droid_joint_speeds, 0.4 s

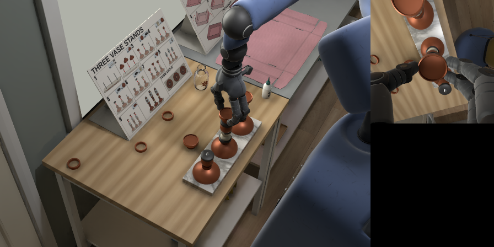R joints 115 41 -120 131 -68 5 3, 572 -192 206, 0 0 -100, -99 11 0, 47, tips 0 -36 176, 15 34 178, -15 34 178. Torso joints 767. Base. Camera -178 660 1399, 50 -45 -74, -66 -75 1

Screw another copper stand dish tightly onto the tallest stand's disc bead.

[-0.04, 0.03, 0.06, 0.00, -0.05, 0.00, 1.81, 0.79, 0.000, 0.000, 0.000, 0.000, 0.000, 0.000, 0.000, 0.000, 0.000, 0.000, 0.000, 0.000, 0.000]
